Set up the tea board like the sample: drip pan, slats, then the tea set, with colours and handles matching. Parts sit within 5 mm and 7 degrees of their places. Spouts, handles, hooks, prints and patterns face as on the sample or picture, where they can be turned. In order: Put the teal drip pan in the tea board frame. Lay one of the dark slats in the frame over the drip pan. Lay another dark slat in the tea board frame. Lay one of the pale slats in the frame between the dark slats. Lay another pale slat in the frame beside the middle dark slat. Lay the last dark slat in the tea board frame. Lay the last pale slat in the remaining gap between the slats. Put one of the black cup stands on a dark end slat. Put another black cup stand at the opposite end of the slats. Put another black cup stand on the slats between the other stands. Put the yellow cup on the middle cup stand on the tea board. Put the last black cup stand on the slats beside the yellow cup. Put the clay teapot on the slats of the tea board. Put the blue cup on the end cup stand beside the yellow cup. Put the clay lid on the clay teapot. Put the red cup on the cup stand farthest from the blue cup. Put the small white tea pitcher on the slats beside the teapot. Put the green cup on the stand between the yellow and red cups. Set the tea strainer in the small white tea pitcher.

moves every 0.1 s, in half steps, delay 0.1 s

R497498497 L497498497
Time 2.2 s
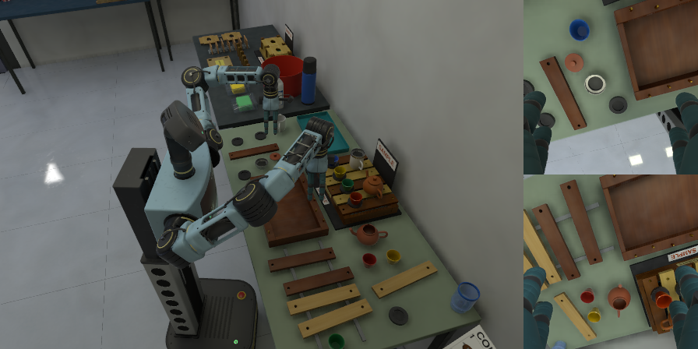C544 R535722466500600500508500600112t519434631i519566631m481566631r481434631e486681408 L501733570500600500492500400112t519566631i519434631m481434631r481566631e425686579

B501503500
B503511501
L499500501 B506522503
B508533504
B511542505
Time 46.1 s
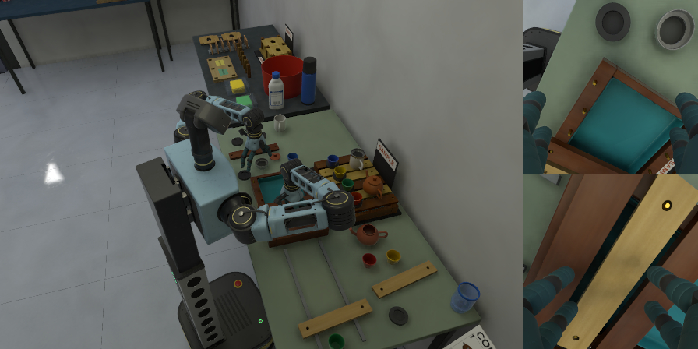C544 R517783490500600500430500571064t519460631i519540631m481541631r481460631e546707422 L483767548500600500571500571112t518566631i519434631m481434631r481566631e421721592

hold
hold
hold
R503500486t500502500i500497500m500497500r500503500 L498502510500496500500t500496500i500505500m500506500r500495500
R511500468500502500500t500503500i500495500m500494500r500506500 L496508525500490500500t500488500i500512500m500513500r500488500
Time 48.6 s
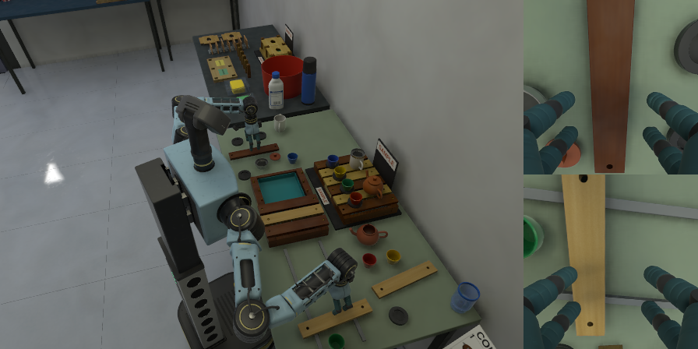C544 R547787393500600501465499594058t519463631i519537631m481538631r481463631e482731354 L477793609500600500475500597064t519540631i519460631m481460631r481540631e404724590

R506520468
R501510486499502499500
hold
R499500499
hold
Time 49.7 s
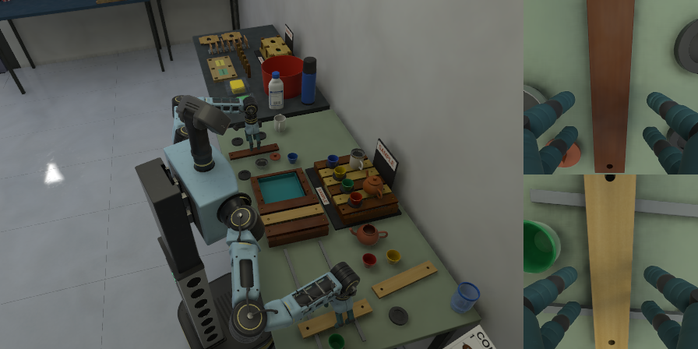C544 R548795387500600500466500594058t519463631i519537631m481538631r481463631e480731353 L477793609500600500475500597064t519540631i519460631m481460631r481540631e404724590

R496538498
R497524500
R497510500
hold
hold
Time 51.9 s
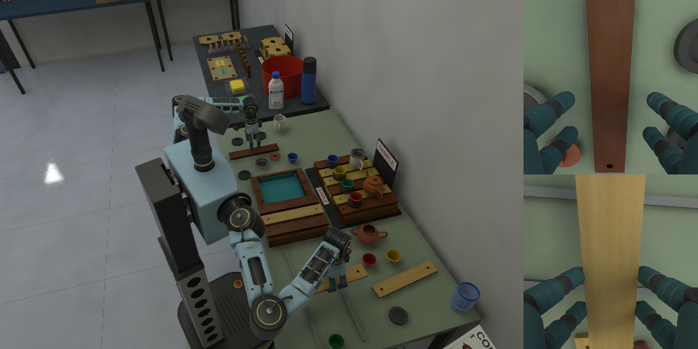C544 R545782413500600499468501595042t519471630i519530631m481529631r481471631e493729355 L477793609500600500475500597064t519540631i519460631m481460631r481540631e404724590

R470500633503504500500
R467500633503504500500
R464500633503504500500
R461500633
R459500633503504500500
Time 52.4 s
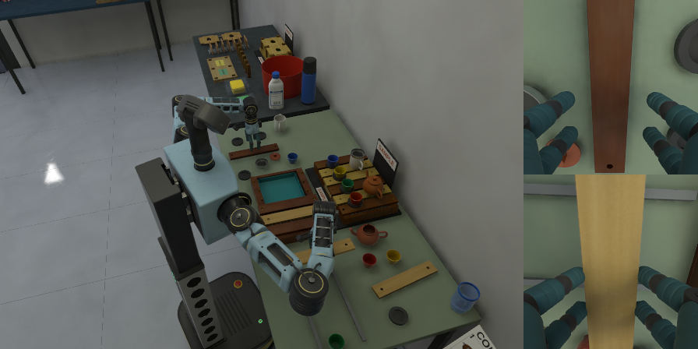C544 R539782441501600498471502596042t519471630i519530631m481529631r481471631e519718366 L477793609500600500475500597064t519540631i519460631m481460631r481540631e404724590

R456500632e602448629
R454498631504504502500e586456638
R453498630e570464645
R453500630503504500500e556474647
R453500630503504500500e540480650
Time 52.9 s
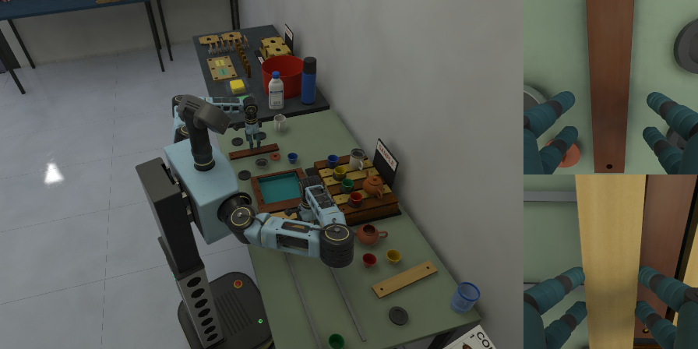C544 R530782469500600499474501596042t519471630i519530631m481529631r481471631e540708393 L477793609500600500475500597064t519540631i519460631m481460631r481540631e404724590

R453500630503504500500e524484651
R453500630503504500500
R452498631
R452500631504504502500
R452504628
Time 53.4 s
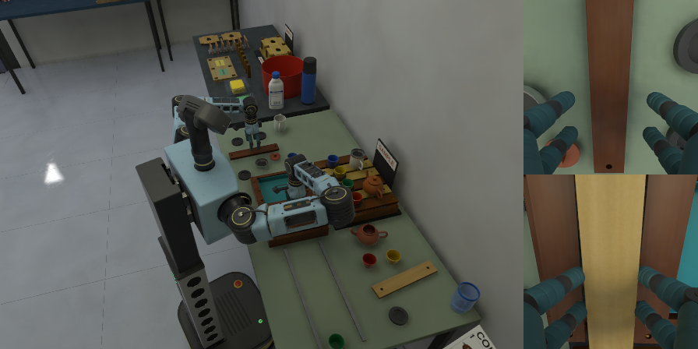C544 R521782497501600498476502597042t519471630i519530631m481529631r481471631e545705425 L477793609500600500475500597064t519540631i519460631m481460631r481540631e404724590

R456512618503504500500e470516622
R461522606e467520606
R471528578e471524581
R481530550e479522551
R490522522
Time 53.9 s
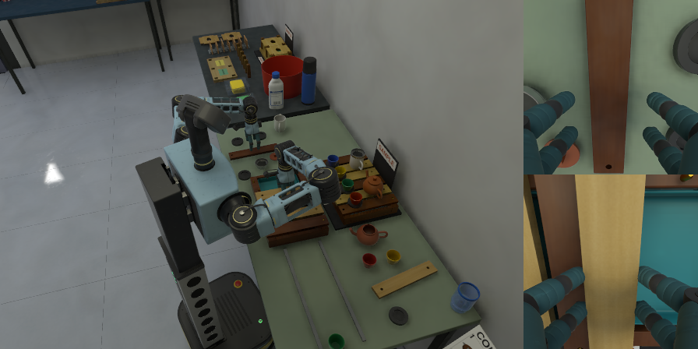C544 R512786519500600498478502598042t519471630i519530631m481529631r481471631e540709450 L477793609500600500475500597064t519540631i519460631m481460631r481540631e404724590

hold
R500502500503500500500
hold
R499498499
hold
R500500497
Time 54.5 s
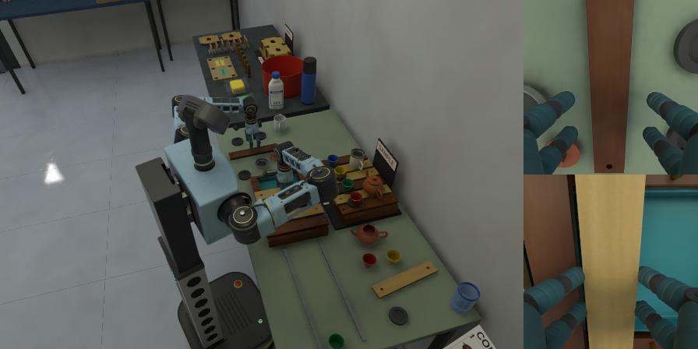C544 R512788521500600500478500598042t519471630i519530631m481529631r481471631e538711453 L477793609500600500475500597064t519540631i519460631m481460631r481540631e404724590

R502504496
R502508496
R500512497501500499500
R500512497
R500512497
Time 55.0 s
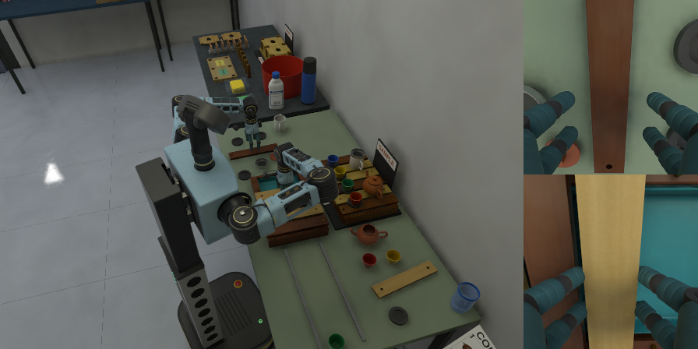C544 R512789521500600500478500598042t519471630i519530631m481529631r481471631e538711453 L477793609500600500475500597064t519540631i519460631m481460631r481540631e404724590

R500508497
hold
hold
L502512496i500501500m500501500r500499500
Rt500508499m500486497 L503526494t500496500i500506500m500507500r500494500
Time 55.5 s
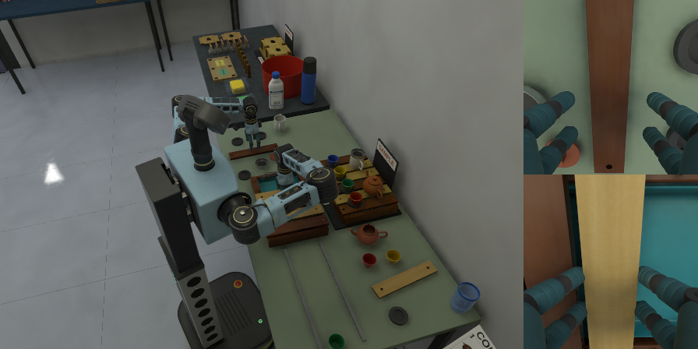C544 R512791521501600500478500598042t519471630i519529631m481529631r481471631e538712453 L477793609500600500475500597064t519540631i519460631m481460631r481540631e404724590

L503544494t500500499i500500499m500501500r500499500
L502556496t500496499i500506499m500506499r500494499
L500550497t500501500i500499500m500498500r500501500
L497538497t500500501
L499520499501500499500t500501500
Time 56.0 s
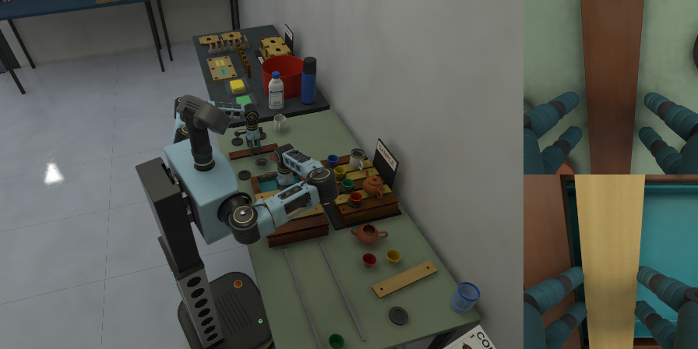C544 R512791521501600500478500598042t519471631i519529631m481529631r481471631e538712453 L477803609500600500475500597058t519538631i519464631m481464631r481536631e406727590

Lm500499500
L500500497
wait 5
L500496497
hold
hold
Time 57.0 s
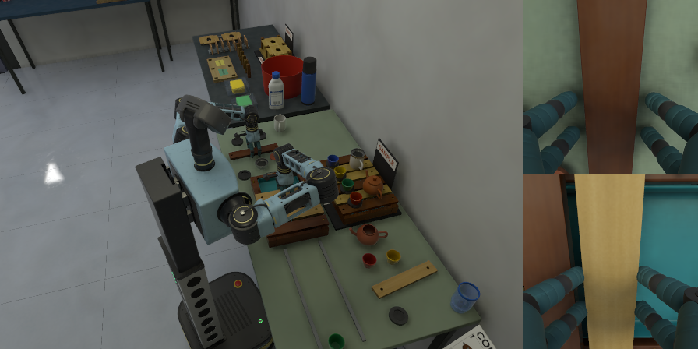C544 R512791521501600500478500598042t519471631i519529631m481529631r481471631e538712453 L477804609500600500475500597060t519538631i519462631m481462631r481537631e406727590

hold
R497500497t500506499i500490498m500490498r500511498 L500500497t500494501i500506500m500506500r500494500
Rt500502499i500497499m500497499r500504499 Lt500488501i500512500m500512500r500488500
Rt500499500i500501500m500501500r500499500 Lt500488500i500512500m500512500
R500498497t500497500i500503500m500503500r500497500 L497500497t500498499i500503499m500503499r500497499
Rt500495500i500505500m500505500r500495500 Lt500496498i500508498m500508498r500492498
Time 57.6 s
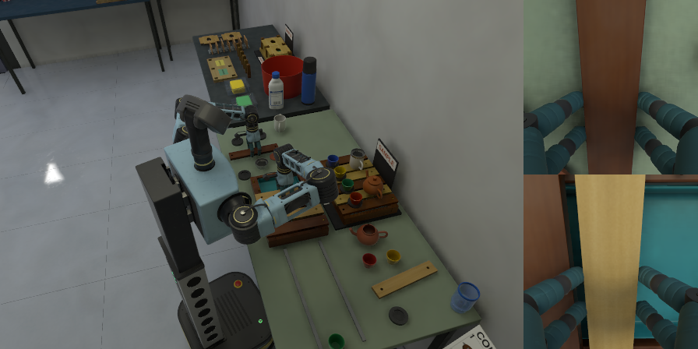C544 R512791521501600500478500598045t519470631i519531631m481531631r481470631e538712453 L478804609500600500475500597044t519530632i519469632m481470631r481530632e406727590

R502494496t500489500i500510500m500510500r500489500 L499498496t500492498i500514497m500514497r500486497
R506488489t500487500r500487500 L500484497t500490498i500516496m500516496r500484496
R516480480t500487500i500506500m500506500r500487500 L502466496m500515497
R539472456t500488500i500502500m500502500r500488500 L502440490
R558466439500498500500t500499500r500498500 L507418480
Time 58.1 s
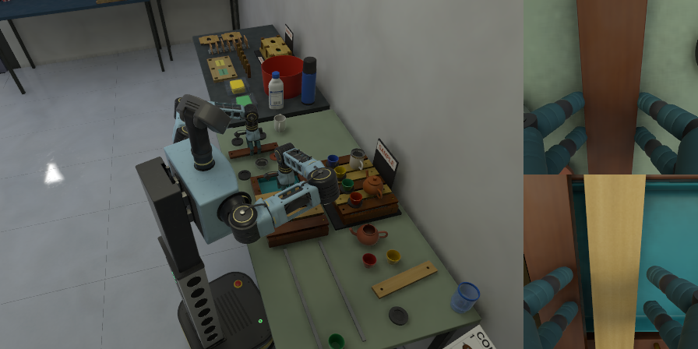C544 R514789520501600500478500598067t519457631i519540631m481540631r481458631e539711451 L478801609500600500475500597043t519529631i519471631m481471631r481529631e406727590

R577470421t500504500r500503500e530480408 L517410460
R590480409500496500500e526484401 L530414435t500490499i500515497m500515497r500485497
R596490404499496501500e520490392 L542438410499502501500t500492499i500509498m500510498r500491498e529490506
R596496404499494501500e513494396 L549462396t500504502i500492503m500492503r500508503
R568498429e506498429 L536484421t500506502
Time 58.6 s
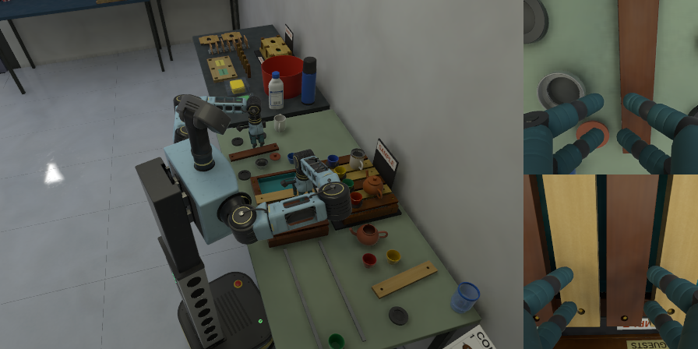C544 R532784503500600501476499597065t519459631i519540631m481540631r481459631e545708432 L483785597500600500476500597014t519517629i519487627m481487628r481513627e406724590

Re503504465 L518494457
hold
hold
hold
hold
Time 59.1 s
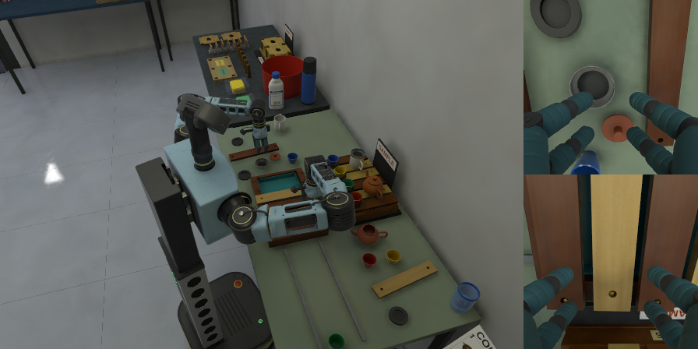C544 R538784496500600500474500597064t519459631i519540631m481540631r481459631e546708423 L487784589500600500476500597032t519524631i519476631m481476631r481523631e410723591

R509500486 L494498508t500503500i500497500m500497500r500503500
R522500474 L486500521500498500500t500514500i500485500m500485500r500515500
R545498454500498500500 L474504543500494500500t500516500i500484500m500484500r500516500
R564498436500496500500 L465512562500492500500
R580498419500496500500 L460524572501492499500i500493500
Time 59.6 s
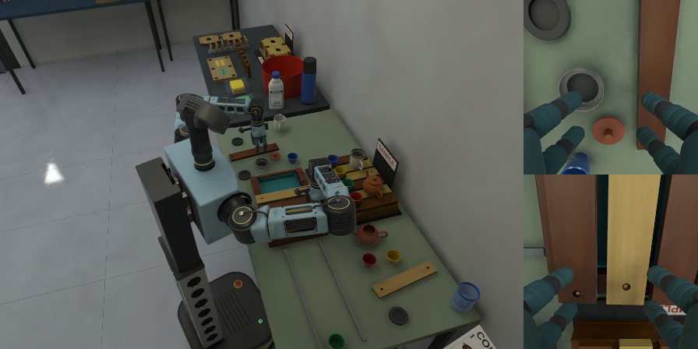C544 R543784492500600500474500597064t519459631i519540631m481540631r481459631e546708419 L484785594500600500474500597057t519537631i519464631m481464631r481535631e408723591

R592500408500494500500e488504419 L461536570501492499500
R596500404e485504424 L468538554
R598500403499494499500e483506431 L479532536501496501500
R598500403499494499500e483510440 L488520516
R598500403499494499500e484510450
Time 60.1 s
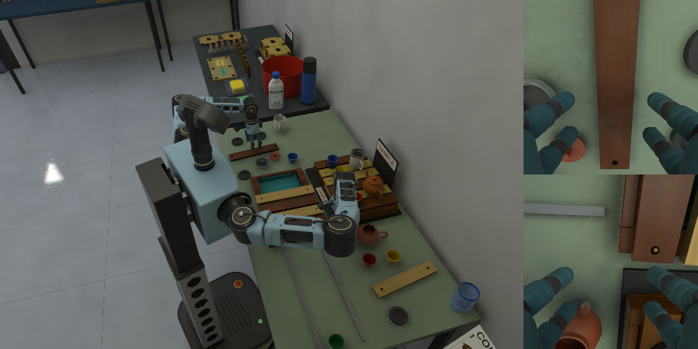C544 R563784473500600501470499595064t519459631i519540631m481540631r481459631e544710402 L478792607500600499470500595064t519540631i519460631m481460631r481540631e404723590

R599500401e484510455 L497502500501498499500
R599500401499496499500e487506468
R598500403499494499500
R598500403499494499500
R596500404499494499500 L500498500
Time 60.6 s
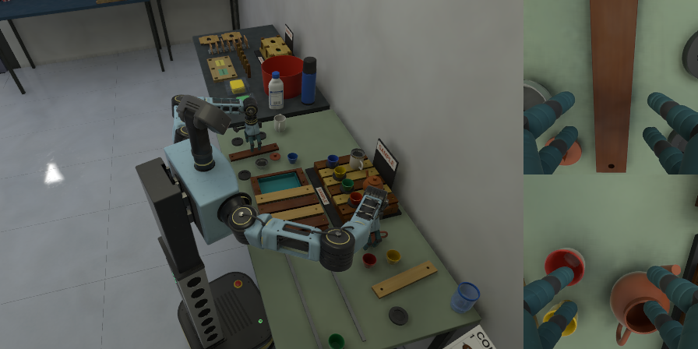C544 R585784452499600501466499594064t519459631i519540631m481540631r481459631e540712392 L477793607500600500469500595064t519540631i519460631m481460631r481540631e403724590

R596500404499496499500
R598504405499494499500
R596512407e516514532
R589526413500496497500e519520542
R577538424500496497500e522526553
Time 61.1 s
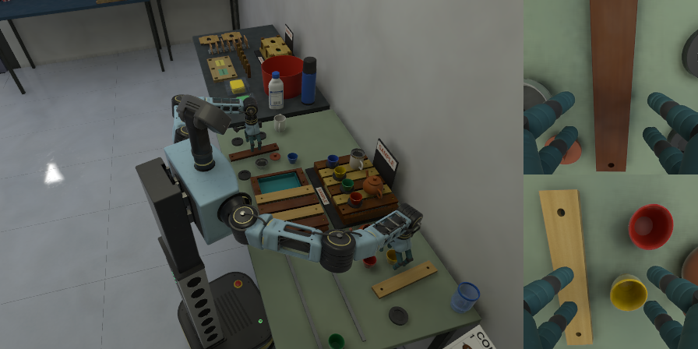C544 R606785432499600501462499593064t519459631i519540631m481540631r481459631e541715393 L477792607500600500469500595064t519540631i519460631m481460631r481540631e403723590

R558540445
R537534463
R519522482
hold
hold
